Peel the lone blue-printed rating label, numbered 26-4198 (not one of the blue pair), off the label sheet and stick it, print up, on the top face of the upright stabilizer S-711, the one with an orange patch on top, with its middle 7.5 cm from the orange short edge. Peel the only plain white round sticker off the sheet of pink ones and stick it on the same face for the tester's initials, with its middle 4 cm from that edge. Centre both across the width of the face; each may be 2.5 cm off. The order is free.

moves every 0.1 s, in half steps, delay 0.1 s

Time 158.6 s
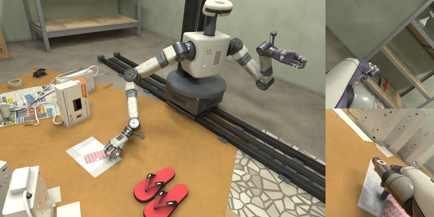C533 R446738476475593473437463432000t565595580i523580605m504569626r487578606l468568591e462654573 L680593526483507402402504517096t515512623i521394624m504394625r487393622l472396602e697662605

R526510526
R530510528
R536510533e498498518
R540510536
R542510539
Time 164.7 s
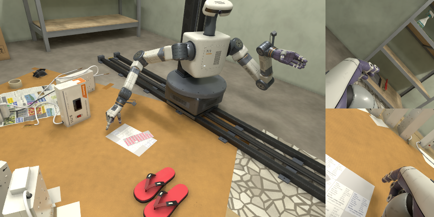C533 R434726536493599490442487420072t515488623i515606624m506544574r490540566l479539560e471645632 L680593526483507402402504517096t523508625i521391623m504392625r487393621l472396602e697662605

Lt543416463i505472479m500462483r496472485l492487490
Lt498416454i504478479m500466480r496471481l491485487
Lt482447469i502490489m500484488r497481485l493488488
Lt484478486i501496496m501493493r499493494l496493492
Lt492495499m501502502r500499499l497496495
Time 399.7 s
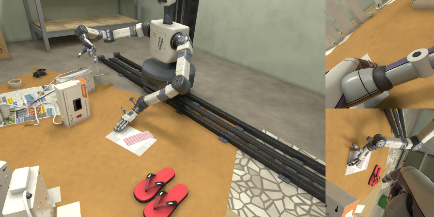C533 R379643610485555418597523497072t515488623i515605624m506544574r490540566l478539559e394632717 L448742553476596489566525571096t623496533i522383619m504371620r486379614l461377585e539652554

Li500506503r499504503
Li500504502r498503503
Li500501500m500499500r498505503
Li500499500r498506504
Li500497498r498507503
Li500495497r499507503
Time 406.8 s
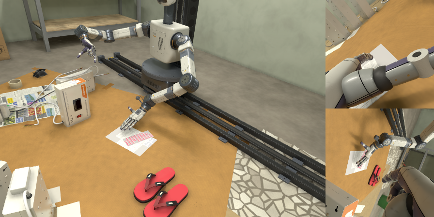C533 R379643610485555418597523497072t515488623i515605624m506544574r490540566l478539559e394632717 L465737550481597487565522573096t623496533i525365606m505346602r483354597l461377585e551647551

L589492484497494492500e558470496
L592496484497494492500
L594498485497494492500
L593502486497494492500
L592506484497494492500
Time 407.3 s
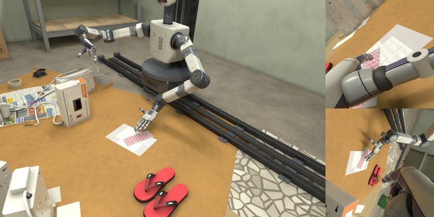C533 R379643610485555418597523497072t515488623i515605624m506544574r490540566l478539559e394632717 L488736546488598484563520575096t623496533i525365606m505346602r483354597l461377585e567639550

L590510485496494491500
L584512484497494492500
L577516487498494494500
L572518488498496494500e523484505
L561518489498496494500
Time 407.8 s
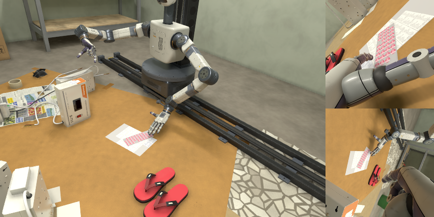C533 R379643610485555418597523497072t515488623i515605624m506544574r490540566l478539559e394632717 L510739543495598481560518578096t623496533i525365606m505346602r483354597l461377585e579634553

L549518490498496494500
L534522496r500499498
L519524499
L504520499
L500514500r499497496
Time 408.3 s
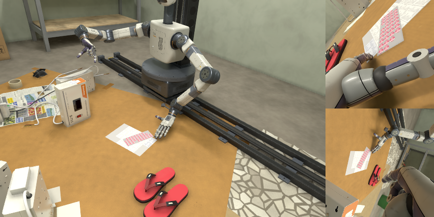C533 R379643610485555418597523497072t515488623i515605624m506544574r490540566l478539559e394632717 L520744541498598480559517579096t623496533i525365606m505346602r483355598l461377585e581634554

L500508500
L500506500i500501502
Li500505505r500498498
Li500506506
Li500507506r500500499
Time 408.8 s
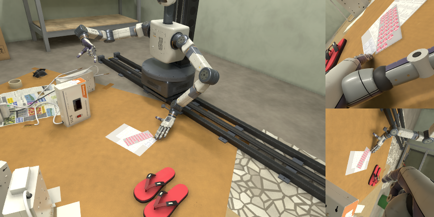C533 R379643610485555418597523497072t515488623i515605624m506544574r490540566l478539559e394632717 L519745541498598479559518579096t623496533i525364606m505346602r482353596l461377585e580635554

Li501507506r500502502
Li501505504
Li502501500
Li502494494
L502506499
L500504493i502494494
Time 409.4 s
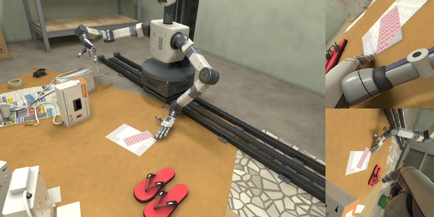C533 R379643610485555418597523497072t515488623i515605624m506544574r490540566l478539559e394632717 L520745541498598479559519579096t623496533i526363605m505346602r482355597l461377585e580635554

L498498487i501494493
L497498482
L496498483i499502502
L492500486i498504505
L490500490i499504504
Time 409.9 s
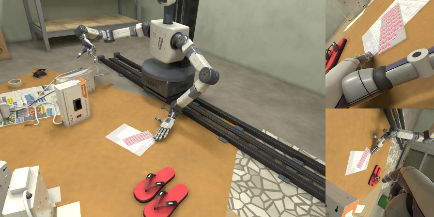C533 R379643610485555418597523497072t515488623i515605624m506544574r490540566l478539559e394632717 L519745537498598480559517579096t623496533i526361602m505346602r482355597l461377585e580635553

L488500489500502500500i499502502
L488502489500504500500i499504503
L485502486i500505504
L484502484500504500500i501505504
L482502481502504499500i502506505
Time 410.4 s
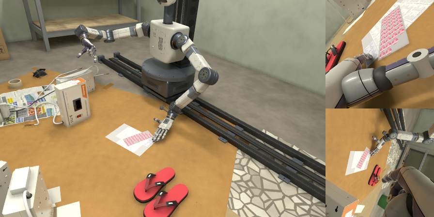C533 R379643610485555418597523497072t515488623i515605624m506544574r490540566l478539559e394632717 L516745534497598479560518578096t623496533i524365605m505346602r482355597l461377585e579635553

L479502481i503506505
L476504480502502499500i503506505
L475506478502504499500i503504504
L474506477e477502492
L471504476503504498500i501502502
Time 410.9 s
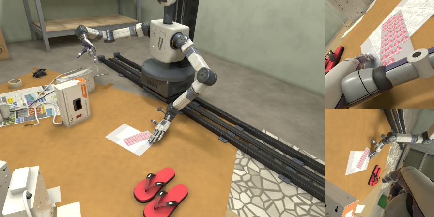C533 R379643610485555418597523497072t515488623i515605624m506544574r490540566l478539559e394632717 L510745529496598479563519576096t623496533i527366607m505346602r482355597l461377585e577636552

L470504475502504496500i499502501
L471506476502504496500i498498498
L474506477i498494494
L477504477503504498500i499494494
L479502481i500494494
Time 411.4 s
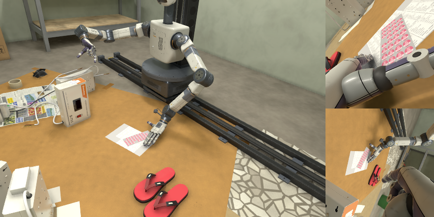C533 R379643610485555418597523497072t515488623i515605624m506544574r490540566l478539559e394632717 L503745523496598479565518574096t623496533i524363604m505346602r482355597l461377585e572637551

L483500483502504499500i502494493
L489500488i502500500
L494500492500502500500i501505505
hold
L497500500
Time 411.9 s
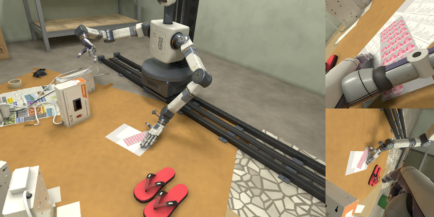C533 R379643610485555418597523497072t515488623i515605624m506544574r490540566l478539559e394632717 L500745519496598480567517572096t623496533i525362604m505346602r482355597l461377585e569637550

Li500498498
Li501494494
hold
Li502495494
Li500503503
Li499505505
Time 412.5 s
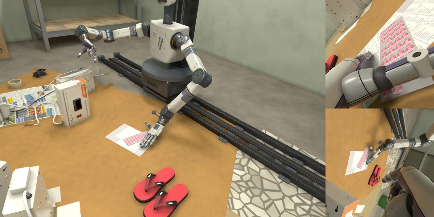C533 R379643610485555418597523497072t515488623i515605624m506544574r490540566l478539559e394632717 L499745519496598480567517572096t623496533i526358600m505346602r482355597l461377585e569637550

hold
Li499500500
hold
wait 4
L502504499
hold
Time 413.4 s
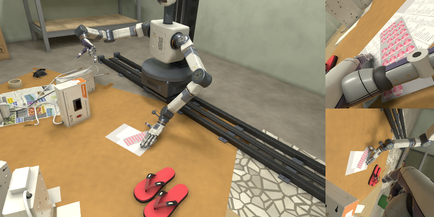C533 R379643610485555418597523497072t515488623i515605624m506544574r490540566l478539559e394632717 L499745519496598480567518572096t623496533i525362604m505346602r482355597l461377585e569637550

L500506500
Li499501501
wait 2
L500504500
L499504498
L495504496
